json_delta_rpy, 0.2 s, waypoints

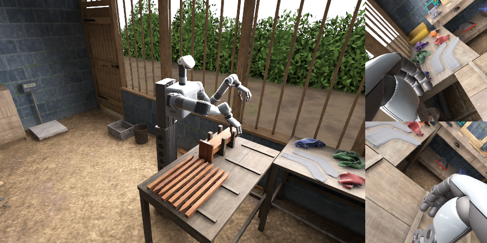R 511 2 1018, 0 0 -100, 97 -23 0, 31, tips 17 23 123, 26 70 125, 6 71 124, -15 71 121. L 479 378 1168, 19 -4 -98, -96 18 -19, 32, tips 17 -23 123, 26 -71 125, 6 -71 124, -15 -72 121. Base. Camera 804 -1440 1815, -41 80 -44, 89 46 0

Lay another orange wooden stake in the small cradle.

{"right": {"position": {"x": 16.0, "y": -112.7, "z": -24.5}, "rotation": {"roll": 0.9, "pitch": 3.7, "yaw": 0.4}, "grip": 0.32, "thumb": {"thumb_x": 0.1, "thumb_y": -0.1, "thumb_z": 0.0}, "index": {"index_x": -0.1, "index_y": -0.1, "index_z": 0.0}, "middle": {"middle_x": 0.0, "middle_y": 0.1, "middle_z": 0.0}, "ring": {"ring_x": 0.4, "ring_y": -0.6, "ring_z": -0.1}}, "left": {"position": {"x": -1.0, "y": -0.4, "z": 0.6}, "rotation": {"roll": 0.1, "pitch": 0.1, "yaw": 0.2}, "grip": 0.34, "thumb": {"thumb_x": 0.6, "thumb_y": 0.6, "thumb_z": 0.4}, "index": {"index_x": 0.1, "index_y": 0.2, "index_z": 0.0}, "middle": {"middle_x": 0.0, "middle_y": -0.4, "middle_z": 0.5}, "ring": {"ring_x": -0.4, "ring_y": -0.3, "ring_z": 0.0}}, "base": {"forward": 0.0, "left": 0.0, "turn_left": -0.1}}
